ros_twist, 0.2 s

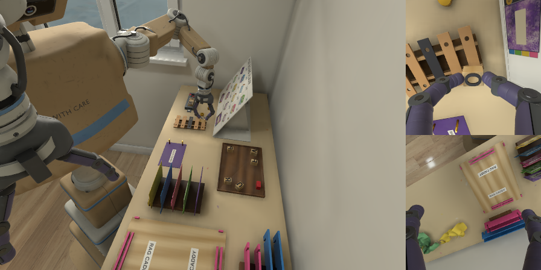R 388 -131 457, 0 0 -100, 0 100 0, 126, tips 0 -74 146, 0 74 147. L 120 550 74, 0 0 -100, 95 32 0, 22, tips 0 19 145, 0 -20 146. Base. Camera 620 -137 737, -43 59 -68, 79 61 4

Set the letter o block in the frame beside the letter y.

right_twist: {linear: {x: 0.000, y: 0.000, z: 0.000}, angular: {x: 0.00, y: 0.00, z: 0.00}}
right_gripper: {position: 0.126}
right_thumb: {thumb_x: 0.000, thumb_y: 0.000, thumb_z: 0.000}
right_index: {index_x: 0.000, index_y: 0.000, index_z: 0.000}
left_twist: {linear: {x: -0.201, y: 0.202, z: 0.000}, angular: {x: 0.00, y: 0.01, z: 0.25}}
left_gripper: {position: 0.008}
left_thumb: {thumb_x: 0.000, thumb_y: 0.000, thumb_z: 0.000}
left_index: {index_x: 0.000, index_y: 0.000, index_z: 0.000}
cmd_vel: {linear: {x: 0.000, y: 0.000}, angular: {z: 0.00}}
